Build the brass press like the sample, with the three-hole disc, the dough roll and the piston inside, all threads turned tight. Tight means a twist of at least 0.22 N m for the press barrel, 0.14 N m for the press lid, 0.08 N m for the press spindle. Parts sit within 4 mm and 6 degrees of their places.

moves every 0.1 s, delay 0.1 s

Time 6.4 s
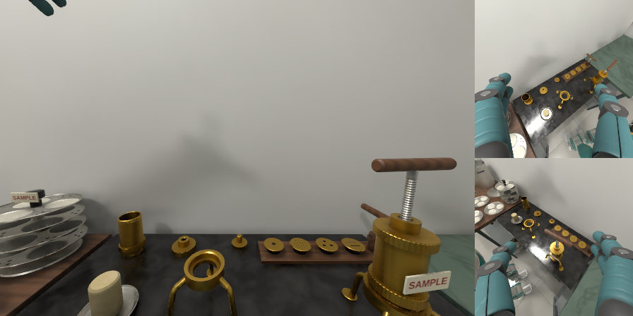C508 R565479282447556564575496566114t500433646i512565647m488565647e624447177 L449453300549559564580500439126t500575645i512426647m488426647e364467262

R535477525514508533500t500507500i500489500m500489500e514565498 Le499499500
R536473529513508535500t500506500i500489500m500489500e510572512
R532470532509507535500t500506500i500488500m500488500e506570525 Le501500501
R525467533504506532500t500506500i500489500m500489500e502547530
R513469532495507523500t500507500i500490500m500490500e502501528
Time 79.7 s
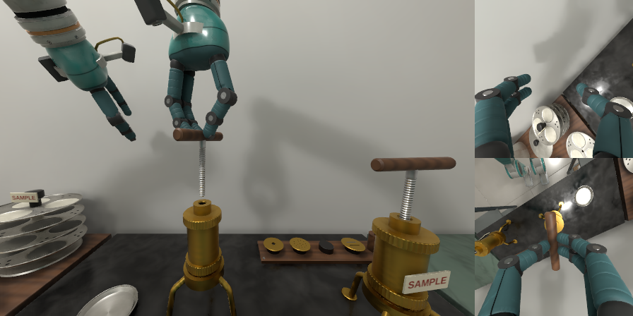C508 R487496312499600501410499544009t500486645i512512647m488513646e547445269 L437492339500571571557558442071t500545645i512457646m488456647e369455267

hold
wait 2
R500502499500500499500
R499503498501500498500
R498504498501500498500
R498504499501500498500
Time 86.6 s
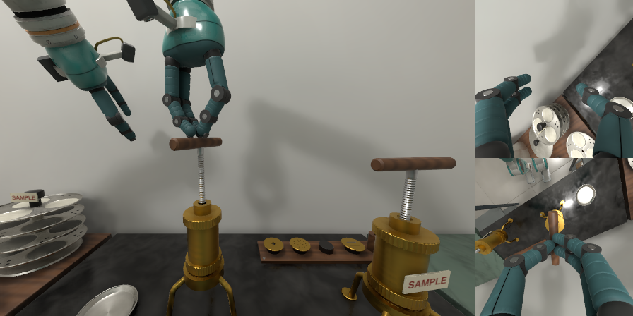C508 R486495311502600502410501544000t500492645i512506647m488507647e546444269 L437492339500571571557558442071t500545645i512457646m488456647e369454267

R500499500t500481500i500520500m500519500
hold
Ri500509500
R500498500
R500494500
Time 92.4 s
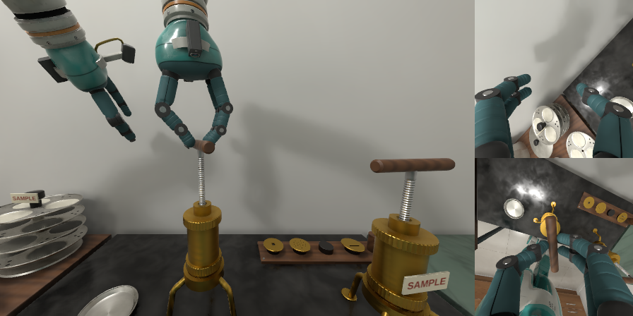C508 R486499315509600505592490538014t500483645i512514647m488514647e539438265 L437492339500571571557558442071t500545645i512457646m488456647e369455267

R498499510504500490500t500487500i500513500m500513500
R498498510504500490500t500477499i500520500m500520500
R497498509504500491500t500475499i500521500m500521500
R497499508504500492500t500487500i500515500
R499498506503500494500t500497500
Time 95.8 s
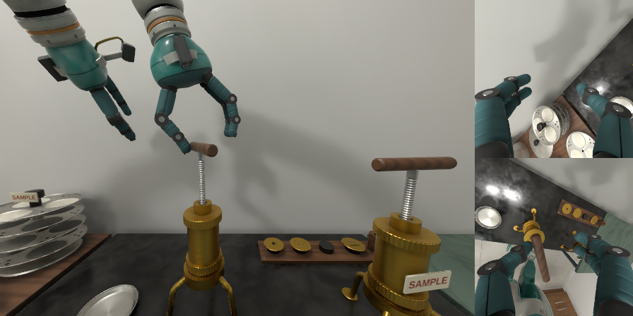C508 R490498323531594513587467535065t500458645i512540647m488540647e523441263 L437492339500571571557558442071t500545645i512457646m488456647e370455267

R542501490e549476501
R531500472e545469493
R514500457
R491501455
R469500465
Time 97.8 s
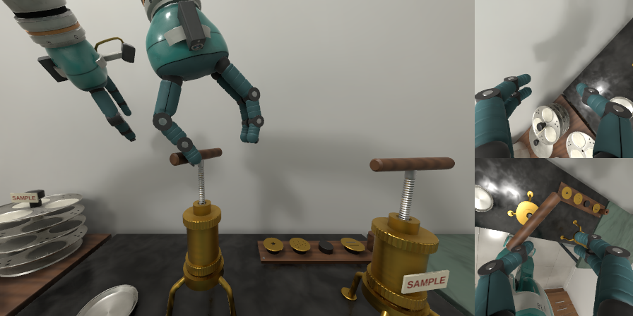C508 R492500306531594513587467535064t500459645i512540647m488540647e538429261 L437492339500571571557558442071t500545645i512457646m488456647e369455267

R483502542
R506502545500500501500
R530501535
R543501518e533492507
R544500495e546475500
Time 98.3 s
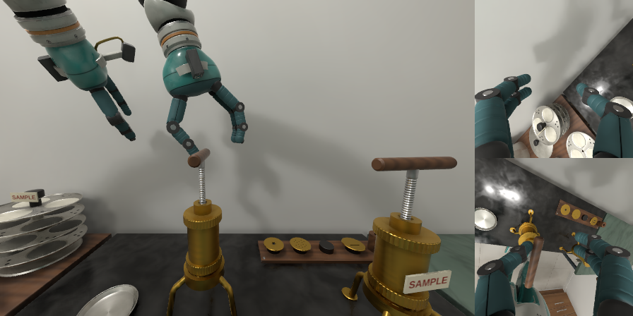C508 R493501325531594512588467535065t500458645i512540647m488540647e526442264 L437492339500571571557558442071t500545645i512457646m488456647e370454267

R536500475
R519499463
R501501460
R489501469
R484501480
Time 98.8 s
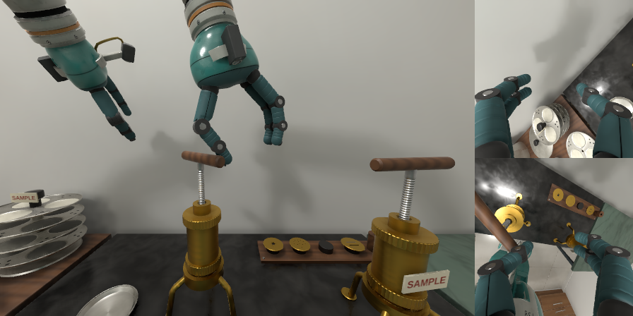C508 R504502312530594514588467535064t500459645i512540647m488540647e545429262 L437492339500571571557558442071t500545645i512457646m488456647e369455267

R485501489
R490500495
R495500498
hold
Rt500498501
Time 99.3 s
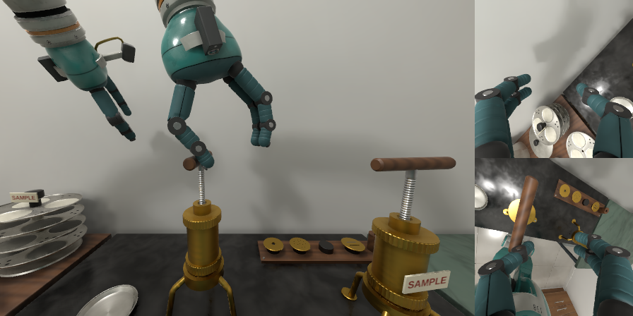C508 R499502306530595513588467535063t500460646i512540647m488540647e542428261 L437492339500571571557558442071t500545645i512457646m488456647e369455267

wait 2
R498500499t500497500
R495501499e493498498
R494501499t500496500e492498498
R494500499e492499499
R494501499e494501500
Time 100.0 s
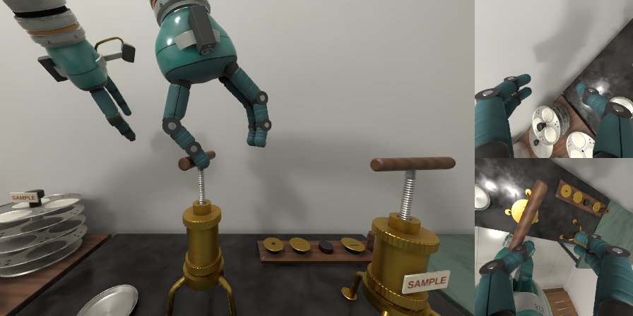C508 R497502305530595513588467535063t500460646i512540647m488540647e540427260 L437492339500571571557558442071t500545645i512457646m488456647e369454267

R493501499e495502500
R493501499t500495500e495503501
R493501499
R493501500t500494500
R500500500
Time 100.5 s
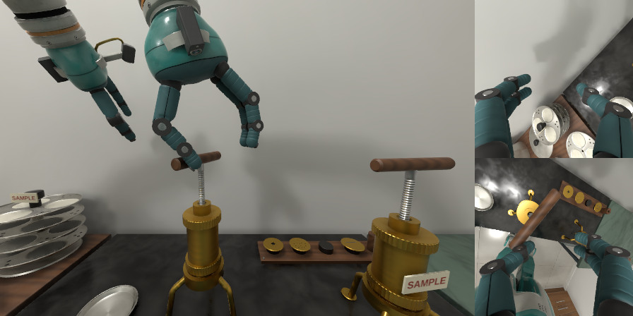C508 R494502305530594513588467535061t500461646i512540647m488540647e538428260 L437492339500571571557558442071t500545645i512457646m488456647e369455267

R501500499t500491500
Rt500492499
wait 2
Rt500494500
hold
R499500499
R502499498
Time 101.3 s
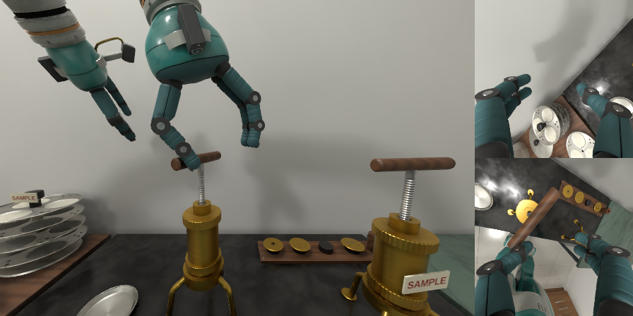C508 R495502305530594513588467535065t500458645i512540647m488540647e538428260 L437492339500571571557558442071t500545645i512457646m488456647e369455267

R503493498
R502484499
R506477502505499503500t500503501 L500500500
R513474505511498508500t500505501
R523480509519497514500t500505500
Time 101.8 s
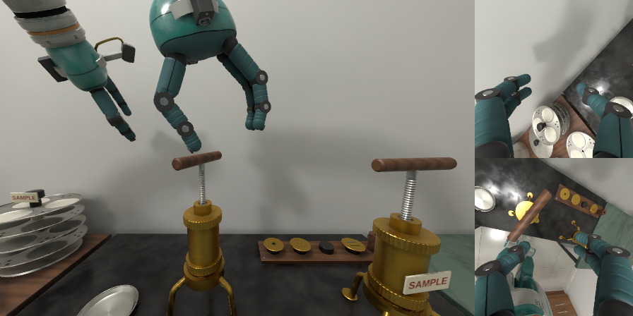C508 R497494305527595518588468535068t500455645i512540647m488540647e542425258 L437492339500571571557558442071t500545645i512457646m488456647e370455267

R531490512525495519500
R534496513528494521500e572485471
R534500513527494521500
R530503511523495518500
R522507509515496512500
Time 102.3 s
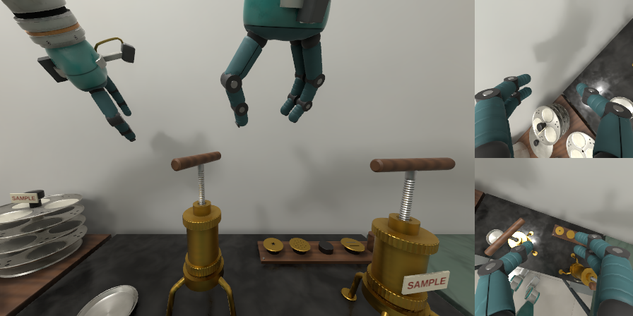C508 R513490312491579560593485533064t500459645i512540647m488540647e575416246 L437492339500571571557558442071t500545645i512457646m488456647e369455267

R513507506508498507500
R506504503
R502501501501500500500
hold
hold
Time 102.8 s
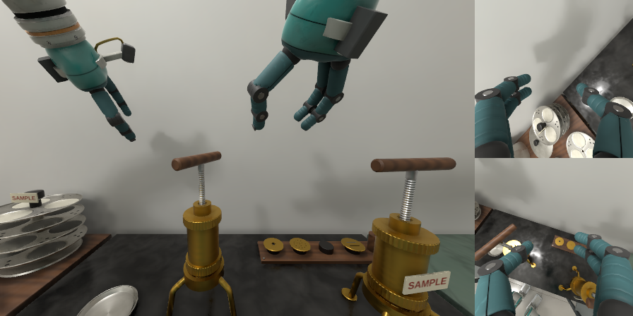C508 R518492314483571568594490534064t500459645i512540647m488540647e587420243 L437492339500571571557558442071t500545645i512457646m488456647e369455267

R500501500500500500500
hold
hold
hold
hold
hold
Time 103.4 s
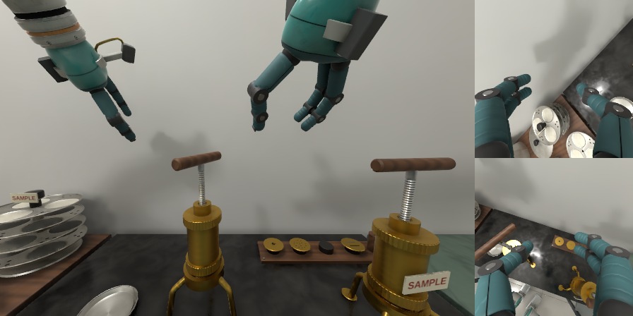C508 R518492314483571568594490534064t500459645i512540647m488540647e587421243 L437492339500571571557558442071t500545645i512457646m488456647e369455267

hold
hold
hold
hold
hold
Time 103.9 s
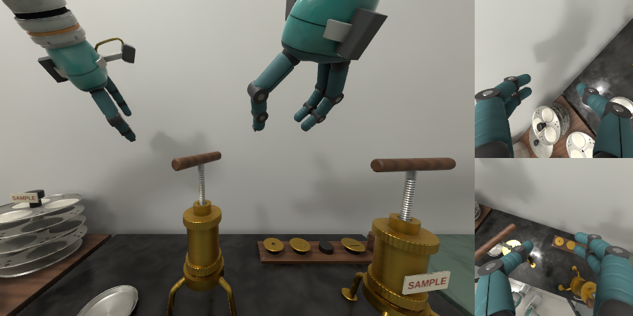C508 R518492314483571568594490534064t500459645i512540647m488540647e587421243 L437492339500571571557558442071t500545645i512457646m488456647e369455267

done
